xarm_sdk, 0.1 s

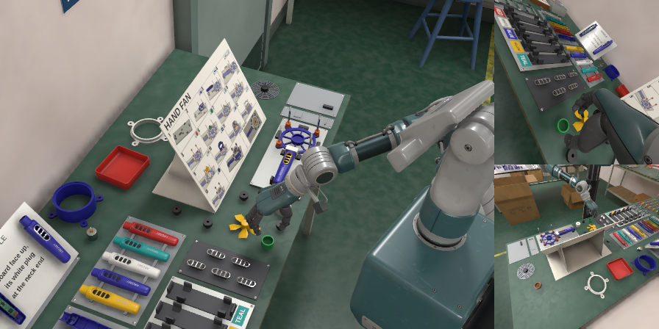R 443 -131 823, 0 0 -100, 64 77 0, 47, tips 15 15 124, 24 76 125, 6 78 125, -10 40 66, -22 39 60. Base. Camera -46 617 1963, 42 -55 -72, -76 -65 5
arm.set_servo_cartesian([442.6, -130.8, 823.4, 179.9, -0.3, 139.9])
arm.set_gripper_position(420)
arm.move_thumb(14.8, 14.9, 124.5)
arm.move_index(23.6, 76.5, 125.3)
arm.move_middle(6.0, 78.2, 125.2)
arm.move_ring(-10.0, 39.9, 65.9)
arm.move_little(-21.5, 39.4, 59.6)
base.move(0.0, 0.0, 0.0)

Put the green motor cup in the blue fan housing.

arm.set_servo_cartesian([442.7, -131.4, 823.9, 179.9, -0.3, 139.9])
arm.set_gripper_position(376)
arm.move_thumb(14.8, 18.0, 124.5)
arm.move_index(23.6, 75.7, 125.2)
arm.move_middle(6.0, 75.9, 125.2)
arm.move_ring(-10.0, 39.9, 66.1)
arm.move_little(-21.3, 39.4, 59.7)
